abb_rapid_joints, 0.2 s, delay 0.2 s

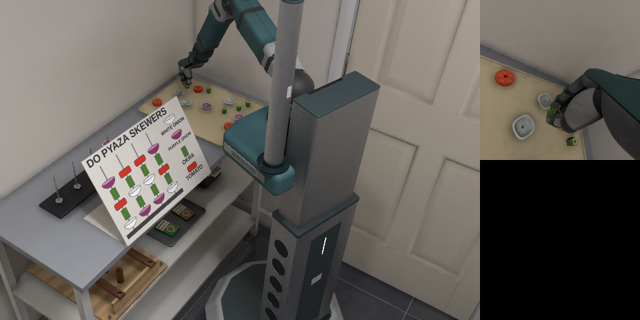R joints 8 62 86 -5 0, 706 -72 90, 0 0 -100, 99 -13 0, 9, tips 16 31 124, 21 55 126, 4 56 125. Torso joints 767. Base. Camera -851 987 1345, 56 -50 -66, -63 -78 5
MoveAbsJ [7.6,61.6,86.4,-5.1,-0.1], vmax, fine, tool0;
g_MoveTo 8.9;
Set_thumb [15.6,31.5,124.3];
Set_index [20.8,55.3,125.9];
Set_middle [4.0,55.6,125.4];
Set_torso [766.9];
Set_base [0.0,0.0,0.0];

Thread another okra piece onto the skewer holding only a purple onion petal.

MoveAbsJ [-0.4,54.6,95.5,-6.9,0.0], vmax, fine, tool0;
g_MoveTo 0.0;
Set_thumb [15.7,40.7,122.1];
Set_index [20.5,48.8,123.2];
Set_middle [4.3,51.8,123.7];
Set_base [0.1,0.0,0.0];
